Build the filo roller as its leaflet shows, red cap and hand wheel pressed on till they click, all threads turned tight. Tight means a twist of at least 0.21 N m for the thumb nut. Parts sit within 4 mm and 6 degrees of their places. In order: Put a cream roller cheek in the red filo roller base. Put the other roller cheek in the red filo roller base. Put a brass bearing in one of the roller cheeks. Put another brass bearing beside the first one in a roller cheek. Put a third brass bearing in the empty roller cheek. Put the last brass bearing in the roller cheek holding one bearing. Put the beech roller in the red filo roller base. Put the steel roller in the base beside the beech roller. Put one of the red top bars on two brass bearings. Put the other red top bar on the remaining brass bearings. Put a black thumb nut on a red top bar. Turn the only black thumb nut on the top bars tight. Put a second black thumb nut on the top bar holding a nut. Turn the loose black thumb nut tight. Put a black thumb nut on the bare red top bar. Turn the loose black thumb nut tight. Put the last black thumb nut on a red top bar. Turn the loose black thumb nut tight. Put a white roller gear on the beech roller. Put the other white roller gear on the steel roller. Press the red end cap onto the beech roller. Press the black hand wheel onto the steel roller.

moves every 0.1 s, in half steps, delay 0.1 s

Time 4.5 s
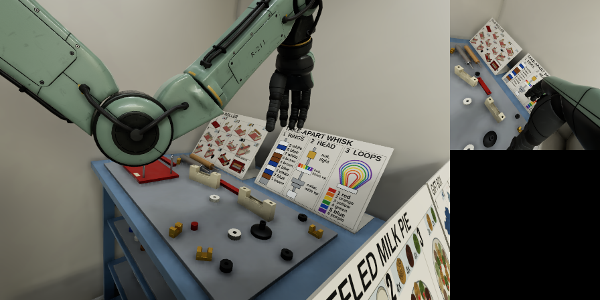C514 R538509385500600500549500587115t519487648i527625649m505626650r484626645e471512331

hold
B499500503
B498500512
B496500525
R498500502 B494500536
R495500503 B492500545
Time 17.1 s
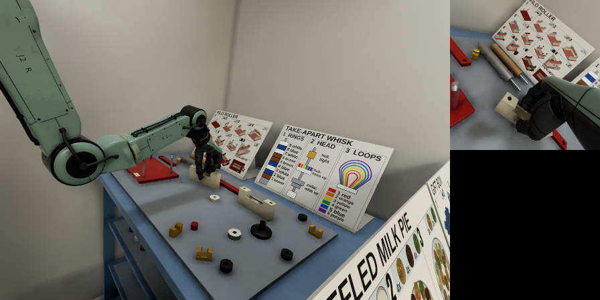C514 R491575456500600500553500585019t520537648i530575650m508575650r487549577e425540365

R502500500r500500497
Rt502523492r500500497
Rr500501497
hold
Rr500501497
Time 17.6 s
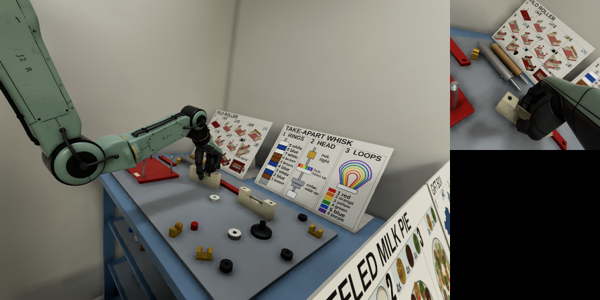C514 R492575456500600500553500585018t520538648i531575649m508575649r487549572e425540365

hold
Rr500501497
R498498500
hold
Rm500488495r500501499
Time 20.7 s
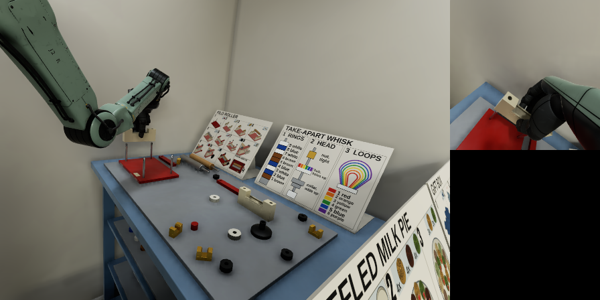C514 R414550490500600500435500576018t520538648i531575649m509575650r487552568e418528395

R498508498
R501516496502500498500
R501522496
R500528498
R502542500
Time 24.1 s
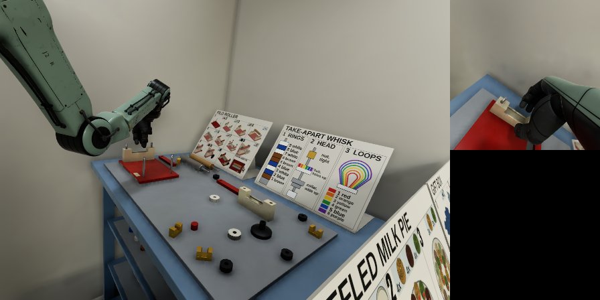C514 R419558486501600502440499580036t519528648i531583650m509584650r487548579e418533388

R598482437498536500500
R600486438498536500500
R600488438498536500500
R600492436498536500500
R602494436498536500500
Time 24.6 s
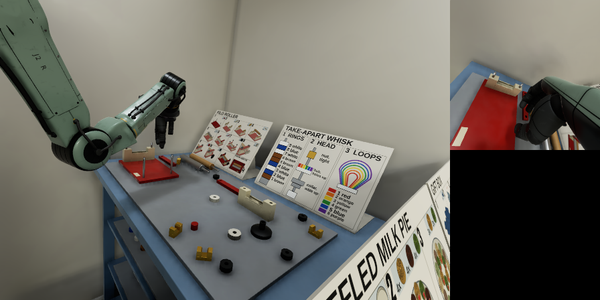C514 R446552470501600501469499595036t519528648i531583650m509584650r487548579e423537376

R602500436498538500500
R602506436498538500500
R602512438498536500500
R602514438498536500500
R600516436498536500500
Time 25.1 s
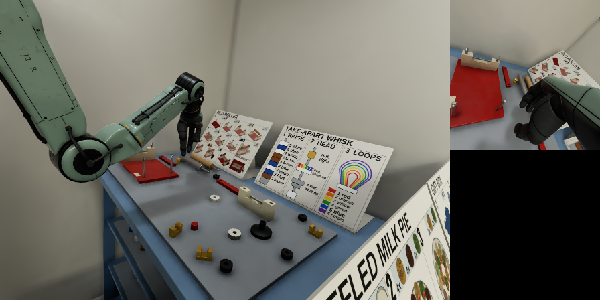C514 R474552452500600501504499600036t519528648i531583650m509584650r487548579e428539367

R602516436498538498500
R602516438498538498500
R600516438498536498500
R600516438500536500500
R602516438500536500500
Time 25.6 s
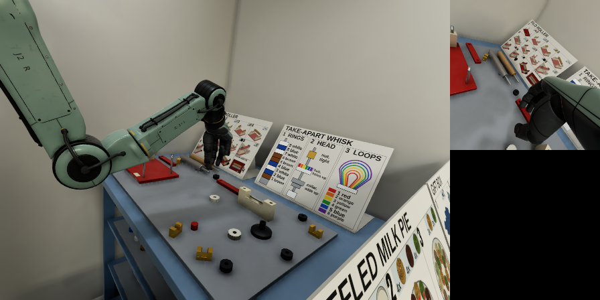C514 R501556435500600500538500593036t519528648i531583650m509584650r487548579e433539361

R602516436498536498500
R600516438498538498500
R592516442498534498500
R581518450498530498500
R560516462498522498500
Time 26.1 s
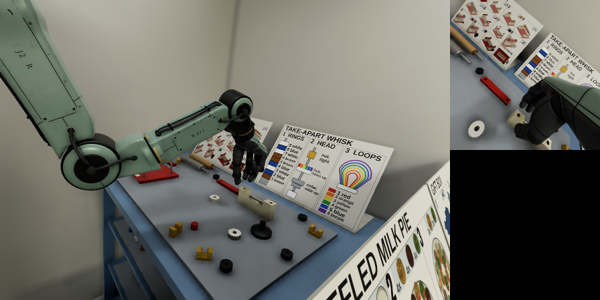C514 R528560418499600500566500575036t519528648i531583650m509584650r487548579e441537358

R538510478500514498500
R519506488
hold
R500500500498502500500
hold
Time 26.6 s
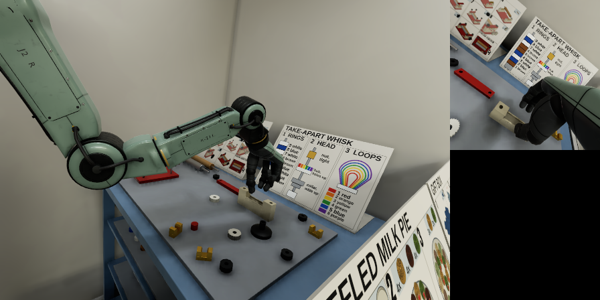C514 R537563412500600501574500567036t519528648i531583650m509584650r487548579e444536357

hold
R500514502t500498501i500502500m500502500
R500530502t500497501i500503500m500503500
R500542502
R500546502t500499500
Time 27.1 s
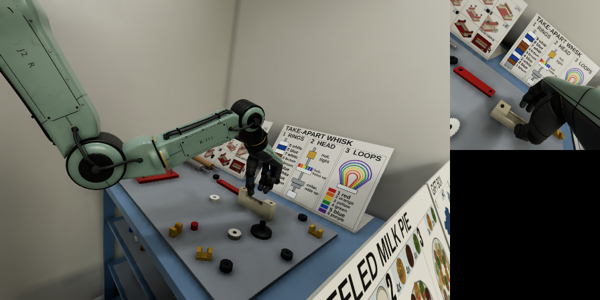C514 R537566413500600500575500566040t519527649i531585650m509586650r487548579e443536357

R498542500
R500530500500498498500
R500516500
hold
hold
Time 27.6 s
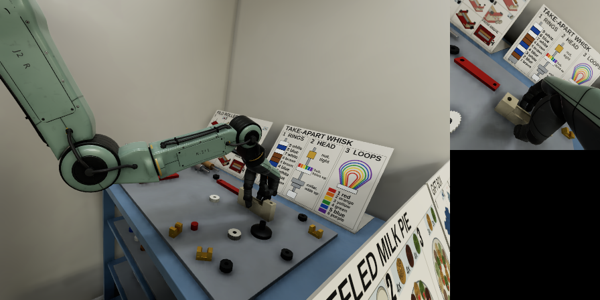C514 R537575413500600500574500567042t519526649i531586650m509587650r487548579e441537356

hold
Rt500505500i500495500m500496500
Rt500506500i500493500m500495500
Rt500506500i500493500m500495500
Rt500505500i500493500m500495500
Rt500505500i500493500m500495500
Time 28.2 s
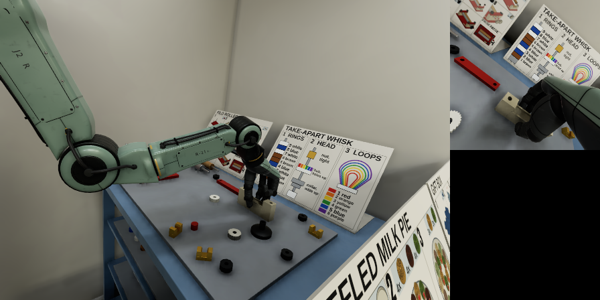C514 R537575413500600500574500567030t519532649i531579651m509582650r487548579e441537356

Rt500505500i500493500m500495500
Rt500505500i500498499m500495500
R500500498t500500499m500495500
Rm500495500
Rt500507498i499494499m499498499
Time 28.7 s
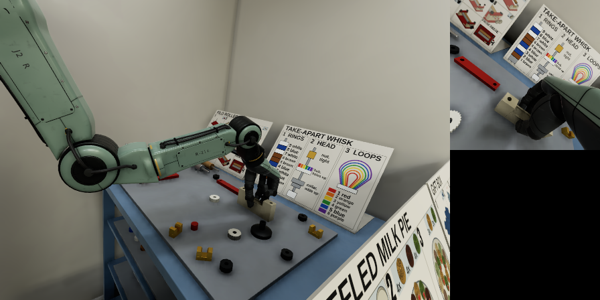C514 R537575413500600500574500567022t519534649i531575650m509575650r487548579e441537356

Rt501519496i499491498m499495497r500501497
Rt502528492i498487496m499491495r500500496
Rt503528491i498486495m499489495
Rr500500497
Rr500500497
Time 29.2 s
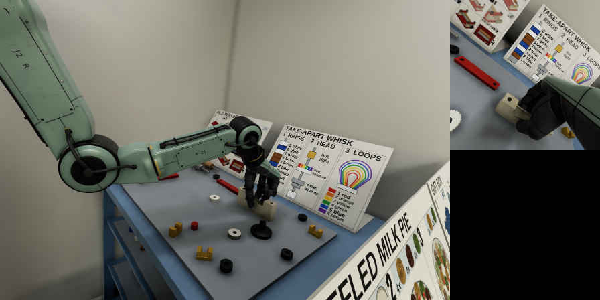C514 R537575413500600500574500567018t519537649i531573650m508575650r487548576e441537356

Rr500500497
R500500502r500501497
R500496502r500501497
R500482502e500482500
R500464500i497485495r500501497e500464500
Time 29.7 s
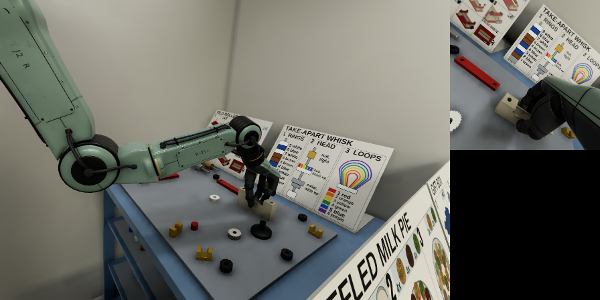C514 R537575413500600500574500567018t519537649i531573650m508575650r487549571e441537356

R500452500e500456500
R498450500e502458500
R500456500r500502499e500460500
R500472500e498464500
R500488500
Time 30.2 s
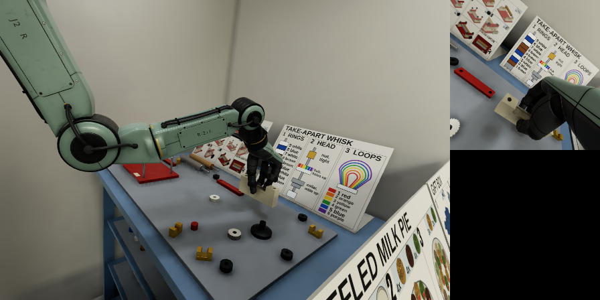C514 R537563413500600500574500567018t519537649i530574650m508575650r487551568e441527356

R500498500
hold
hold
R482494508500492500500
R459490518500480500500
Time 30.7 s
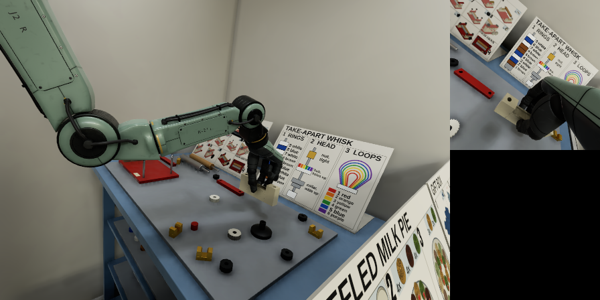C514 R537562413500600500574500567018t519537649i530574650m508575650r487552568e441524356

R430486528500468500500
R409480540500456500500
R396478547500448500500
R389478547500446502500
R387478549500444502500
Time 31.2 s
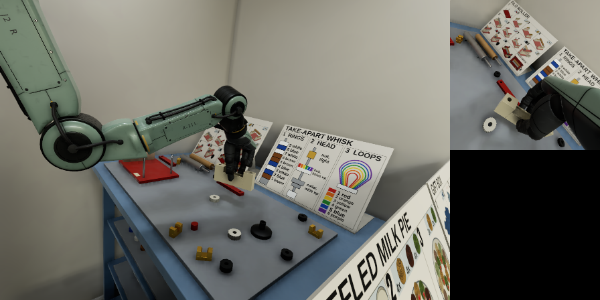C514 R514558423501600500544500590018t519537649i530574650m508575650r487552568e434527355

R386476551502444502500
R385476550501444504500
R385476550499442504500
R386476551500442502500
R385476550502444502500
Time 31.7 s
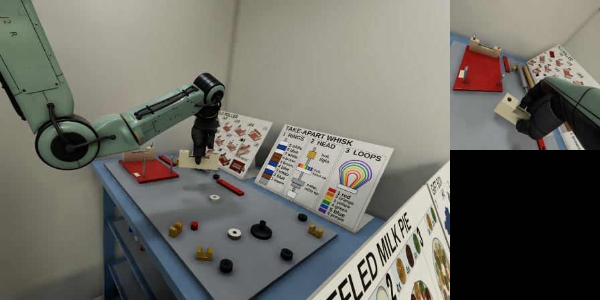C514 R483552436501600500492500600018t519537649i530574650m508575650r487552568e428528358

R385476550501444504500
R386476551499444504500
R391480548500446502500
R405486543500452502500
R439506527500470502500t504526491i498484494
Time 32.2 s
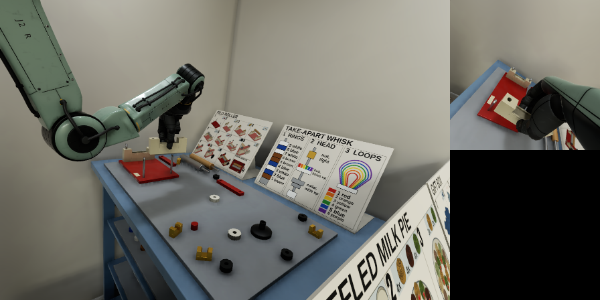C514 R452546450501600500443501582018t519537649i530574650m508575650r487552568e425527366

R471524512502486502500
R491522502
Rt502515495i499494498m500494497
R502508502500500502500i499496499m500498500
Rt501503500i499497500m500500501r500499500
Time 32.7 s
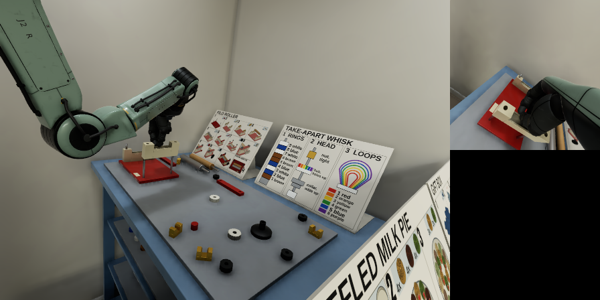C514 R446549452500600501435500576000t520554643i530565647m507565646r487552568e424527369

Rt501503499i499496499r500499501
Rt500495501i500501500m501504501r500498503
Rt500481504i501512501m501514502r500499506
Rt499472505i501519501m501517502r500500508
Rt499470505i501518501m500516502r500499507
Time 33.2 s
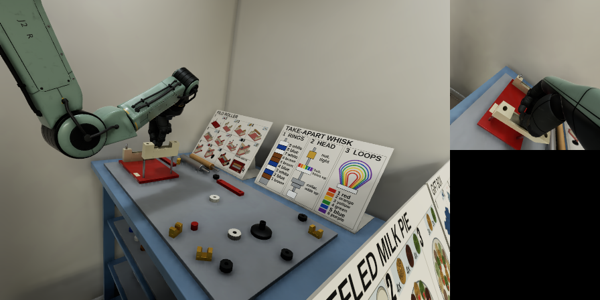C514 R446549452500600501435500576015t520543646i530576649m508578648r487550574e424526369

Rt499475503i500510501r500499506
Rt499487501r500498504
Rt500499500r500499502
Rt500505500
hold
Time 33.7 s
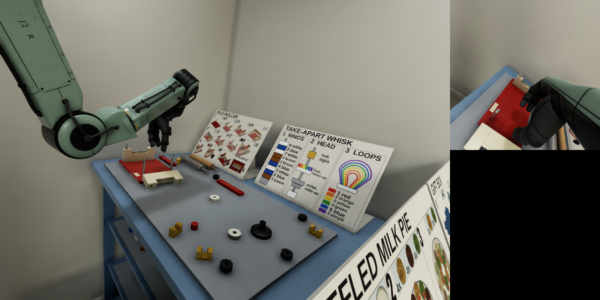C514 R446550452500600500435500576045t519522649i531587650m508586649r487548580e424527369

hold
hold
Ri500501500
Rt500492502i500511500m500505501r500500501
Rt498470500i500530496m500523499r499501515
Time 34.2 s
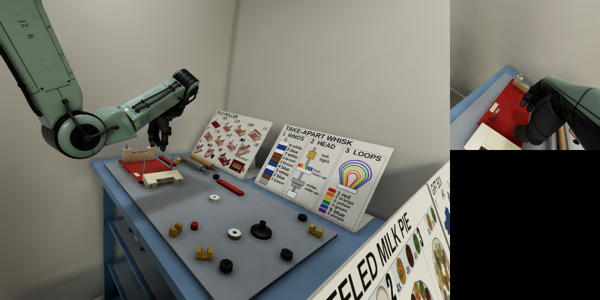C514 R446550452500600500435500576046t519523649i531589650m508587650r487548580e424527369

Rt499449490i498550487m499543492r497529546
Rt498445480i497553479m498557480r495582550
Rt500463481m497542482r497602525
Rt500480484i498520487m498522488r501571499
Rt502493492m499511493r502528490
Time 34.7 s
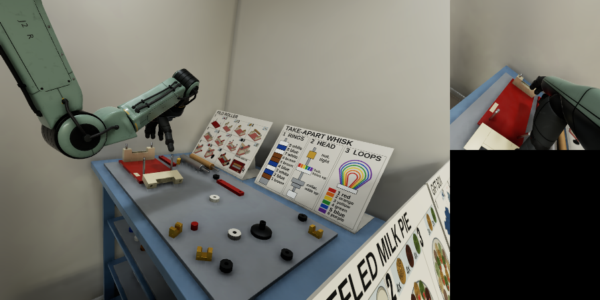C514 R446550452500600500435500576115t518462632i528650630m506648632r482636633e424527369

Rt502496495r501512493
Ri500501499m500504497
B499500499
B492500499
B478500500
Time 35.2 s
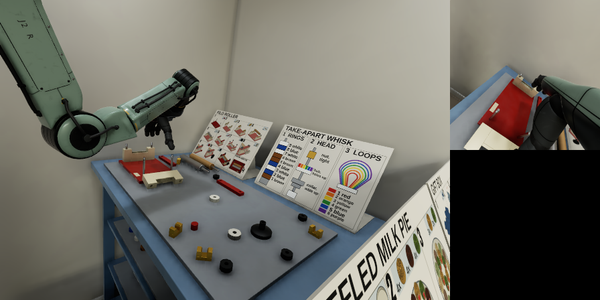C514 R446550452500600500435500576115t520456626i527656626m505656627r484656623e424527368

B465500500
B457500500
B455500500
B459500500
R503502505 B470500500
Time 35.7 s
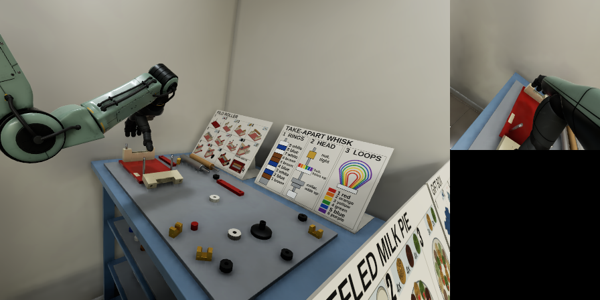C514 R431549437500600500435500576115t520456626i527656626m505656627r484656623e411527356

B485500500
hold
hold
hold
hold
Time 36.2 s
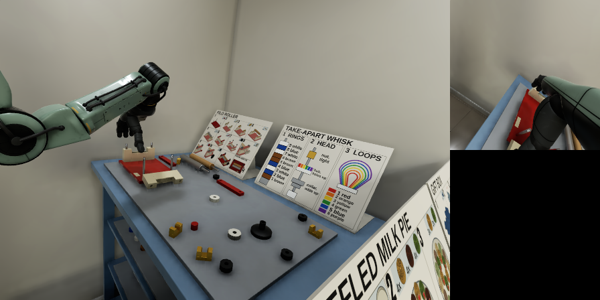C514 R427550434500600500435500576115t520456626i527656626m505656627r484656623e405527350

hold
hold
hold
R510506500500510508500
R519512498500524516500
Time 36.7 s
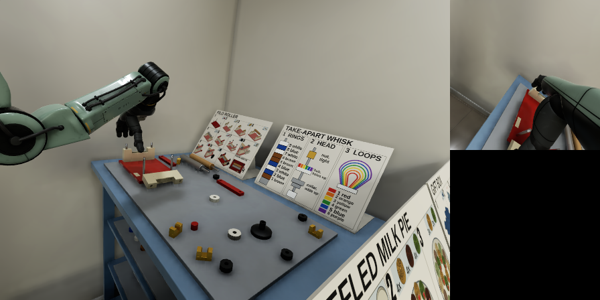C514 R427550434499600500436499577115t520456626i527656626m505656627r484656623e405527350

R530520494503538525500
R541526493503548531500
R547530492502554535500
R547532492504556538500
R545534491504556538500
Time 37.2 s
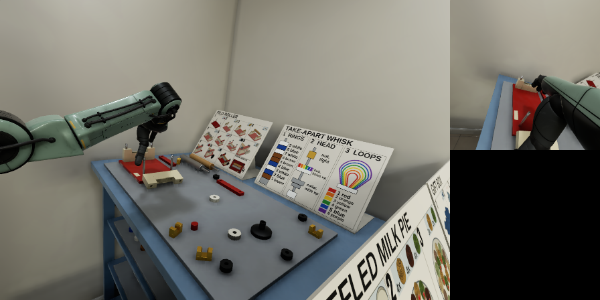C514 R436556433473596508475485596115t520456626i527656626m505656627r484656623e405528343

R545532489504558536500
R543532489502558535500
R541534489502558537500
R541534491504556538500
R541534489504556536500
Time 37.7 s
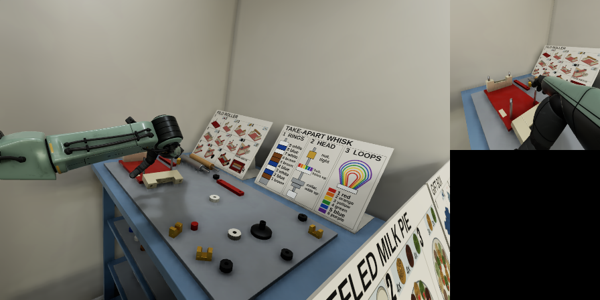C514 R447564431450580532534484593115t520456626i527656626m505656627r484656623e401531334

R539532490502556535500
R535532489503552533500
R526524493503540525500
R517516496500528516500
R509510498500516508500
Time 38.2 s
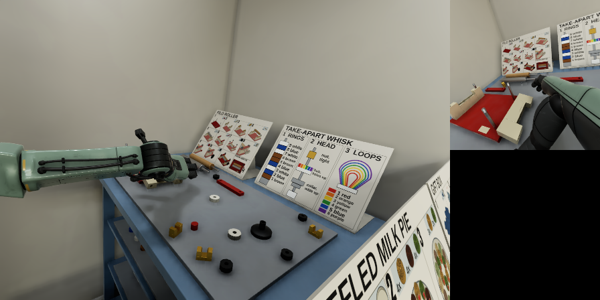C514 R456571430448563558574499568115t520456626i527656626m505656627r484656623e394532328

hold
hold
hold
R494508507498498498500
R489518512
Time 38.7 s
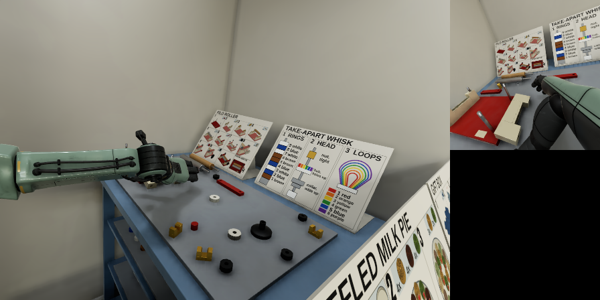C514 R457572430450562560577500564115t520456626i527656626m505656627r484656623e393532327

R484526517
R484528519
R486526515
R489520512
R494510507
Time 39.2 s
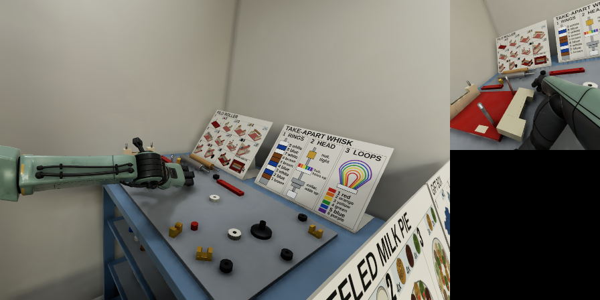C514 R453579434450563559576500565115t520456626i527656626m505656627r484656622e393532328

hold
R498504500498500502500
Rr498499501
hold
R500502500t500502502i500497503m500498502r498497503
Rt500506504i500494505m500495505r498494506
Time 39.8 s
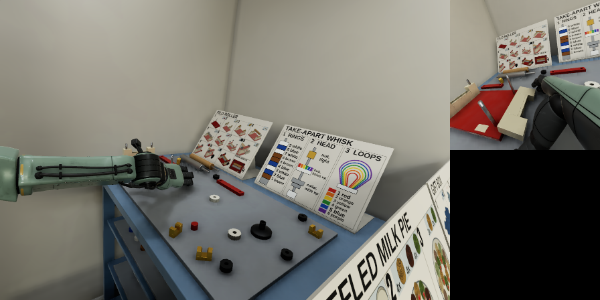C514 R453579435451564559576499565115t520456626i527656626m505656627r486658621e393532328

Ri500494505m500495505
Rt500505504i500495505m500495505r498493506
Rt500504505i500496504m500495504r498492506
Rt500503505i500495504m500494505r498492506
Rt500503504i500494504m500494504r498492506
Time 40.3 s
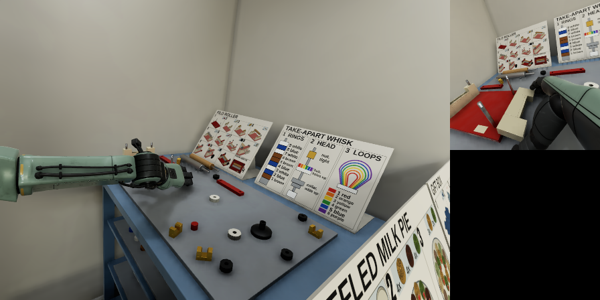C514 R453579435451564560577499564115t520464633i527647634m505648634r486654626e393532328

Rt500503503i500495504m500495504r497492506
Rt500503502i500496504m500495504r497492506
Ri500496503m500495504r497492506
Rt500502501i500495504m500499500r497491506
Ri500494504r497491506
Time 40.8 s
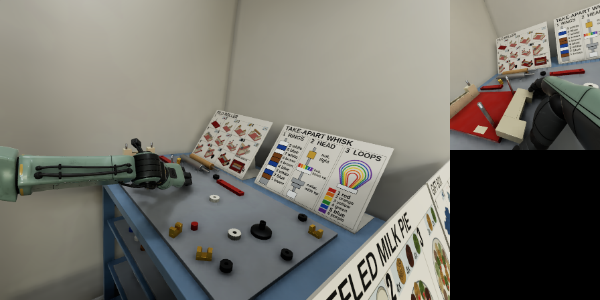C514 R454579435452564560577498564115t520468637i527641639m505642640r487651630e393532328

Rt500502501r497491506
Rt500502501i500493505r497491506
Rt500503501i499493504r497491506
Rt500503502i499491505r497490506
Rt500503502i499489505r497490506
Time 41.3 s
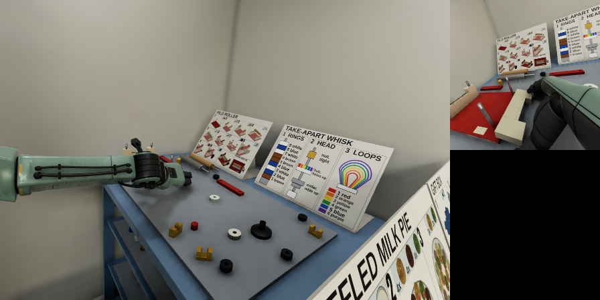C514 R454578435452564560577497564115t520472638i528637643m505642639r487647633e392532328

Rt500503502i499490505r497490506
Ri499490505r497490506
Ri499490504r497490506
Rt500502501i499489504r497489506
Rt500502501i499491502r497489506
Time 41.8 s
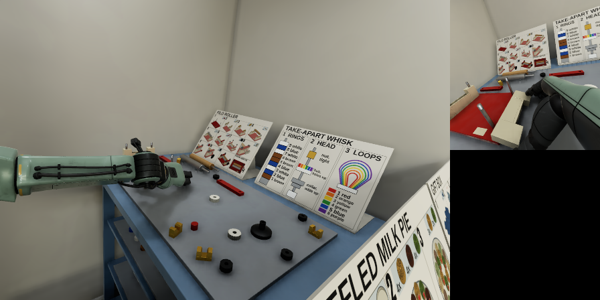C514 R454578435453564561577496564115t520476641i529628648m505642639r487643637e392532328

Rt500502502r497488506
Rt500502502i498494501r496488505
Rt500502501i498496500r496488505
Rt500504502i498497500r496488505
Rt500506503i498498499r496489505
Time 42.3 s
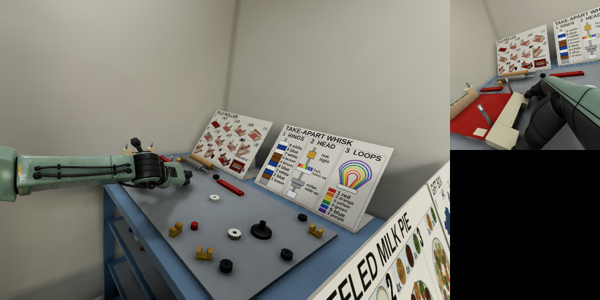C514 R454578435453563561577496564115t519479643i529620651m505642639r488638640e392532328

hold
Rt500504502i498499499r496489505
Rt500499499i499495500r496488505
Rt500505501i499495501m500499500
Rt500515503i499490502m500497501
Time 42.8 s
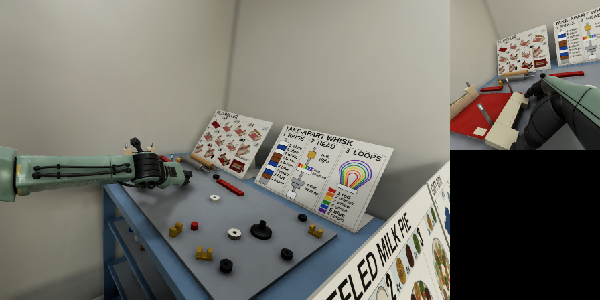C514 R454578435453564561577496564115t520482645i528620649m505642639r488638641e392532327

Rt500525505i498485503m500494502
Rt501526505i498483503m500494502r495488504
Ri498480503r495487505
Rt500521504i499478503
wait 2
R491496502
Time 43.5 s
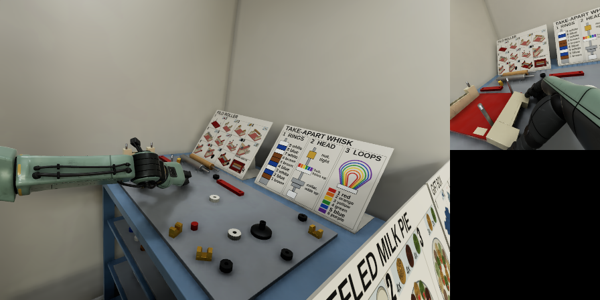C514 R454578435453564561577496564115t519487646i528623649m505636641r489638641e392532327

R491474502496496507500
R498448502500492500500t502521504i499477504r496492502
R504430501506486489500
R508432502513478476500
R509446504518470465500t500513501i499494500m500499500r500499500
